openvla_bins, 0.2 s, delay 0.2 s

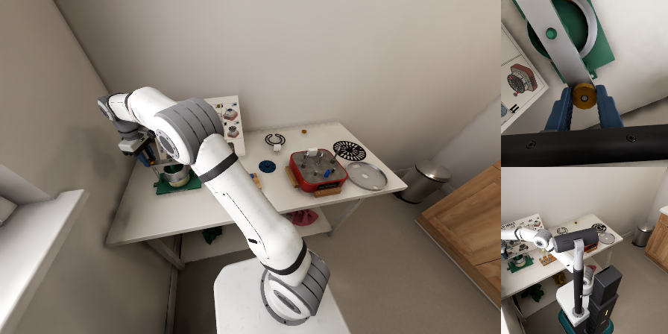R -400 -25 662, 0 69 72, -17 71 -68, 27. Base. Head -14 46. Camera 608, 0 -70 -72

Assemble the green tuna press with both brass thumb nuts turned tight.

128 127 128 128 129 129 88 128 128 128 128 128
